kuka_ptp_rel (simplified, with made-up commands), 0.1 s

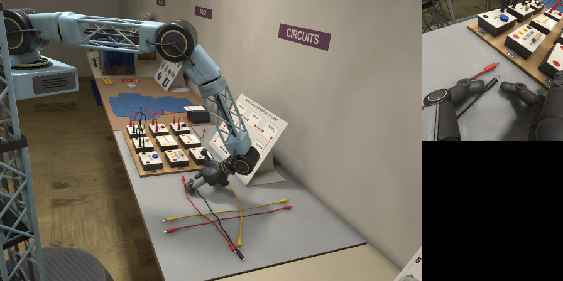R joints 55 83 3 69 21 77 -84, 485 -390 11, -8 79 -61, 97 21 14, 30, tips 0 -28 157, 30 124 157, 0 25 160, -30 123 158. Torso joints 709. Base. Camera -430 -1201 712, 72 58 -39, 65 -75 8

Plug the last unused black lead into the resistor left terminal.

GRIP(27.8)
SET_thumb({thumb_x 0.0, thumb_y 1.7, thumb_z -0.9})
SET_middle({middle_x 0.0, middle_y -2.6, middle_z -0.1})
SET_ring({ring_x 0.0, ring_y -1.8, ring_z 1.8})
